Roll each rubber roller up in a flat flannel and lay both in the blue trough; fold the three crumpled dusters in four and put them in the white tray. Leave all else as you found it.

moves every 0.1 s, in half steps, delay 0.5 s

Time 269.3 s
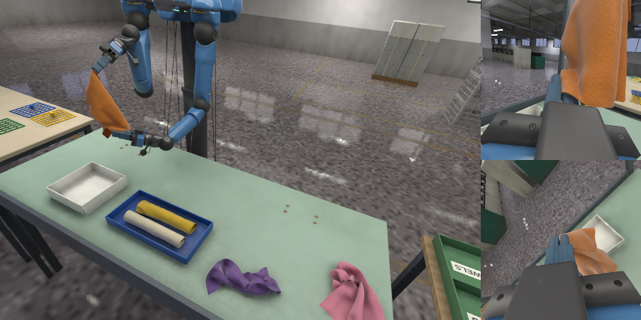C536 R355577495458551425440547565003e373620570 L366638479407472478474510596006e454633561

R470524516503484501500 L529474499482484472500
R475526514504482501500 L523472499484484471500
R480526511504482501500 L515472501485486473500
R484528509503484501500 L509472503485488473500
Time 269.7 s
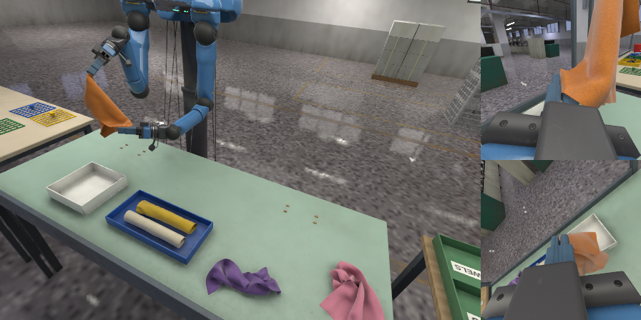C536 R348581498466554423434545560003e365623574 L373634478406485470467524591006e458634570

R489530506503484501500 L506472504485488473500
R492532507503482501500 L506468504484488471500
R490532508502482499500 L506466504486488469500
R492534507504482499500 L506466506486488469500
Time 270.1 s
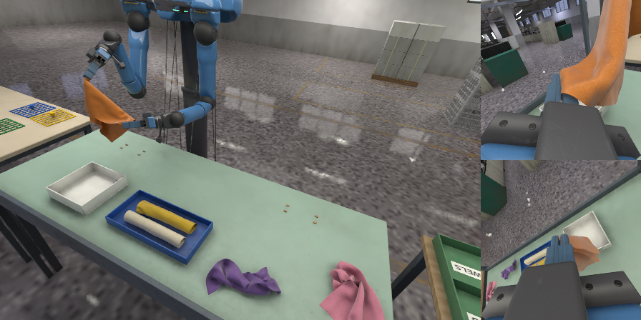C536 R340588502478556420425542551003e358627582 L380628478409502458463545581006e461634577

R494536506504482499500 L506466504486488469500
R494540508504482499500 L506464504487490466500
R494540508502482499500 L506464504487490466500
R496540506502480499500 L506466504488490468500
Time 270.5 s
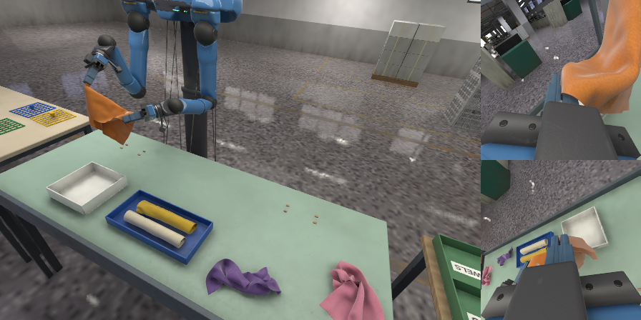C536 R338595503488557419418541541003e355629589 L381621479416516449468562572006e462634579

R496540506501480497500 L505466503488490468500
R497540505501480497500 L507468502489490468500
R499540504500480500500 L506468504492490469500
R501542504500478500500 L505470503493490471500
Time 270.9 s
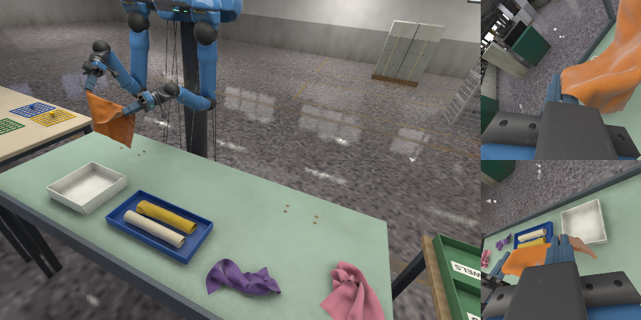C536 R336603505500560420414541530003e354631596 L383613480426529439479575562006e461634577

R505542503500476500500 L505472503491490471500
R507544502498476501500 L502476506493490471500
R509546501497474503500 L500476506495490472500
R513550500497470503500 L496476508495490470500
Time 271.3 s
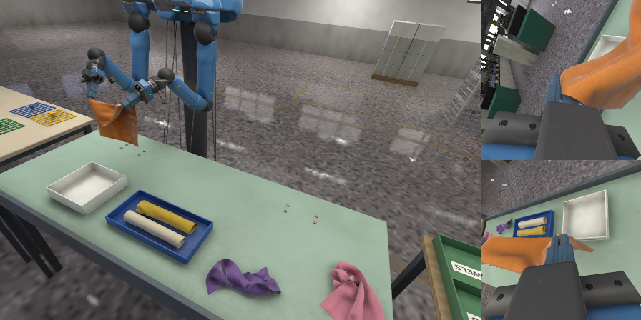C536 R336612506513560421411542517003e354633603 L384606481440540431494584554006e457634570

R516554499494468502500 L492476509495488470500
R518554498492468502500 L490478509495488470500
R518552498492468502500 L489478510497490472500
R516548499492470502500 L491480511498492475500
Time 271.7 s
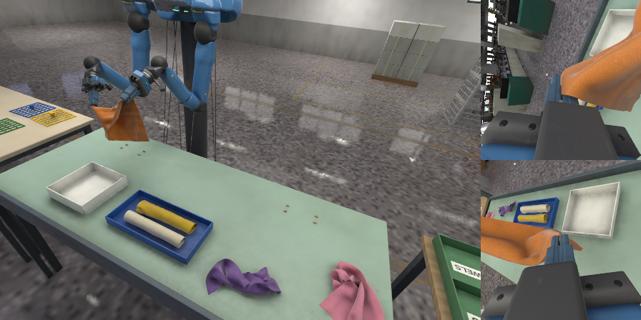C536 R337622506527559424409541500003e354633606 L385600482455548425509587549006e450633563

R515542499490472501500 L490484509498492480500
R512534498488476502500 L494488506497494484500
R508526499488478502508 L495492504499496490500
R504516501490482501500 L499496503
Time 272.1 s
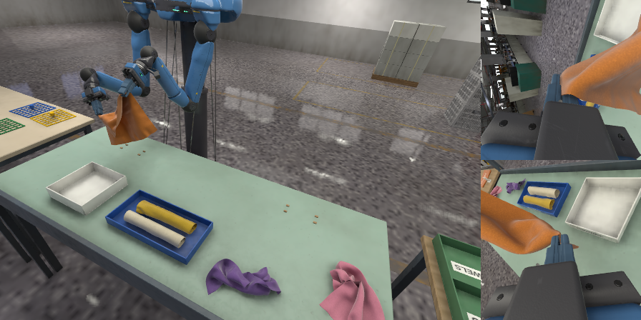C536 R341634506544557430411539476003e355634608 L383595484473553419524585547006e438630557

R499510503492488502527 L501498502499500498500
R495508504494490502500
R493506504494490500527 L500500500
R490506503492490501500
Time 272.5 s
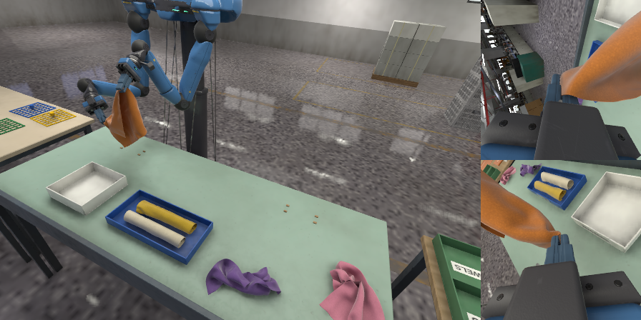C536 R343643506557552436418535455003e354633607 L382592485485554417534581547006e428627555

R490508503490488501500
R494510506488484502500
R497514509486480502500
R500516513480476504500
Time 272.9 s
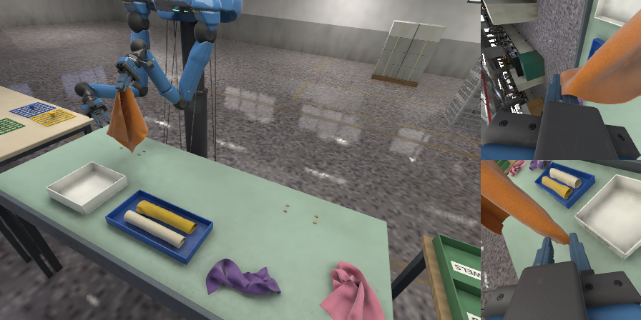C536 R343645506562549439422531446028e352633605 L381591486486554417535581547006e427627555

R501518515478474503500
R501520516475474502500
R501518515475476502500
R500516513479480500500
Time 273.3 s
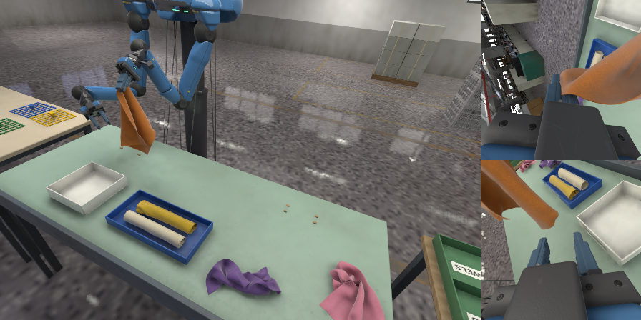C536 R341647507569544442429525434041e350632604 L381591486486554417535581547006e427627555

R501512510483486499500
R502506506492492501500
hold
R501500502500500500500
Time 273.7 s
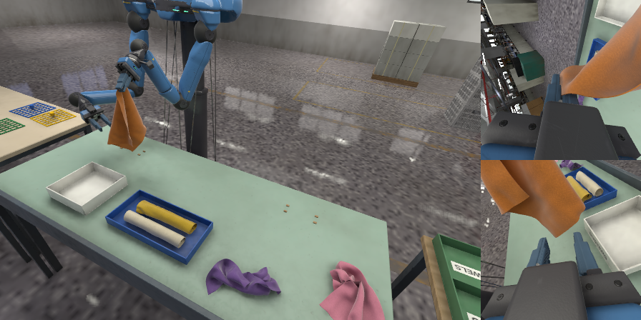C536 R341651510578537449442512420041e347632601 L381591486486554417535581547006e427627555

hold
hold
hold
hold
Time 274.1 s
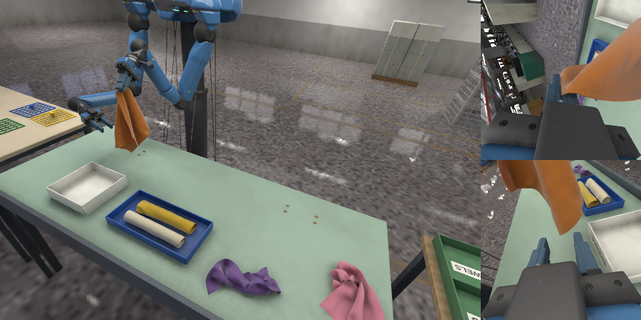C536 R341654512583531454451502413041e345631599 L381591486486555417535581547006e427627555

hold
hold
hold
hold
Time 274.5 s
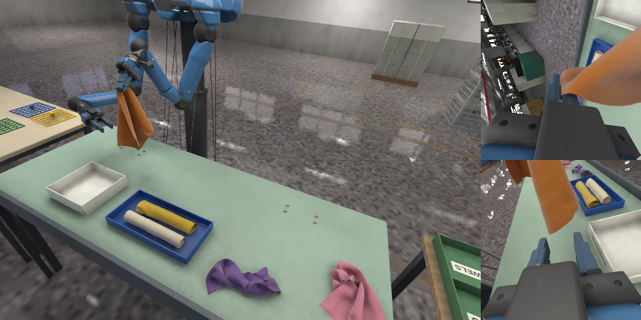C536 R341654512583530454451502413041e345631600 L381591486486554417535581547006e427627555

hold
hold
hold
hold
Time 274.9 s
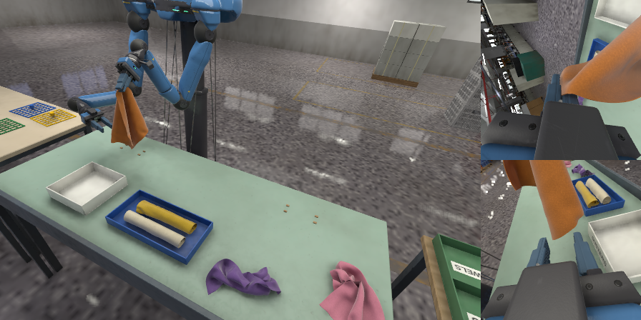C536 R341654512583531454451502413041e345631600 L381591486486554417535581547006e427627555

hold
hold
hold
hold
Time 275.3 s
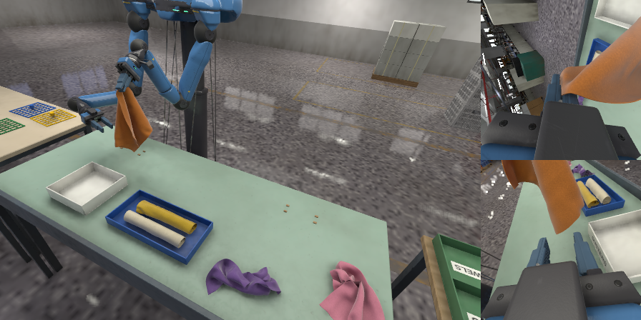C536 R341654512583531454451502413041e345631600 L381591486486554417535581547006e427627555

hold
hold
hold
hold
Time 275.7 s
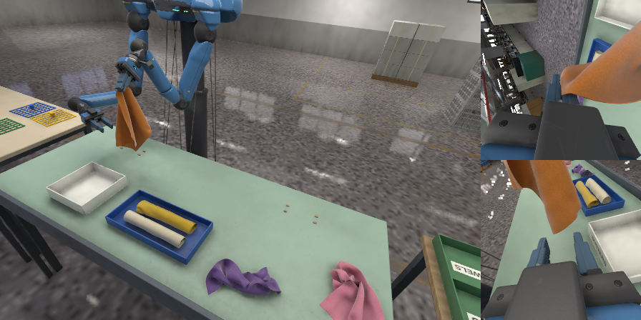C536 R341654512583531454451502413041e345631600 L381591486486554417535581547006e427627555

hold
hold
hold
hold
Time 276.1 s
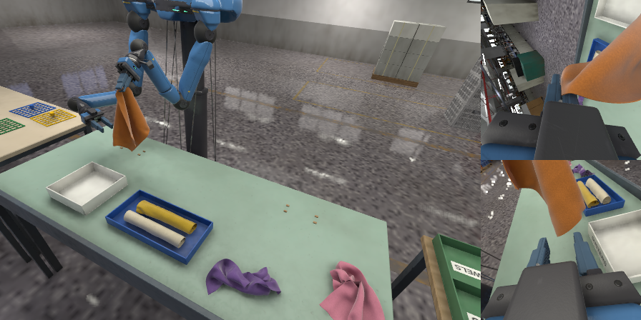C536 R341654512583531454451502413041e345631600 L381591486486554417535581547006e427627555

hold
hold
hold
hold
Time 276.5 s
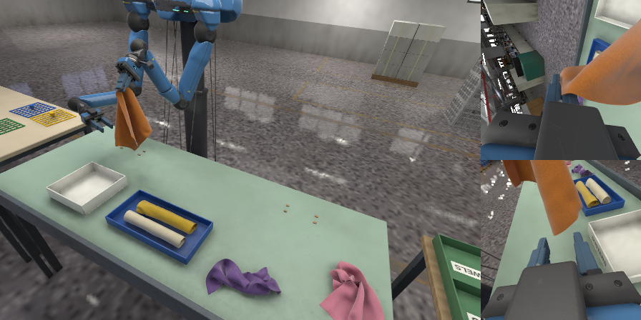C536 R341654512583531454451502413041e345631600 L381591486486554417535581547006e427627555

hold
hold
hold
hold
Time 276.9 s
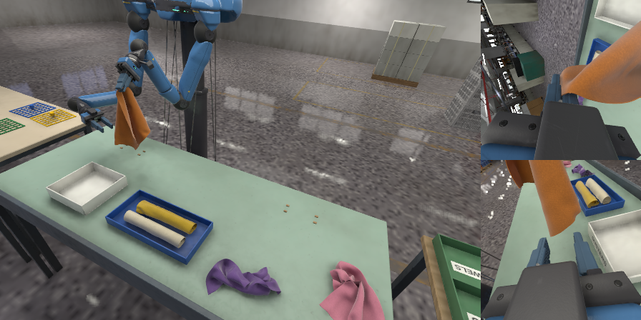C536 R341654512583531454451502413041e345631600 L381591486486554417535581547006e427627555

hold
hold
hold
hold
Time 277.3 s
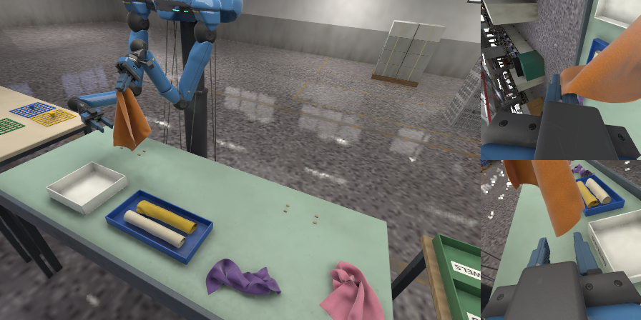C536 R341654512583531454451502413041e345631600 L381591486486554417535581547006e427627555

hold
hold
hold
hold
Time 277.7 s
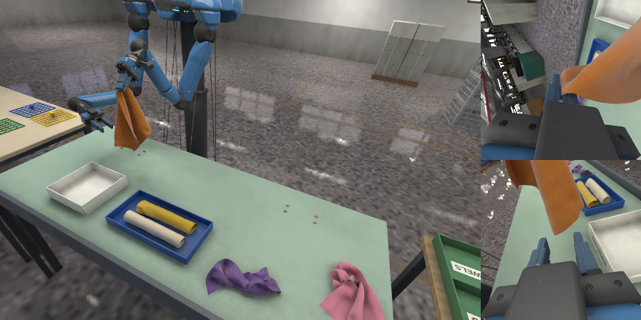C536 R341654512583531454451502413041e345631600 L381591486486554417535581547006e427627555

hold
hold
hold
hold
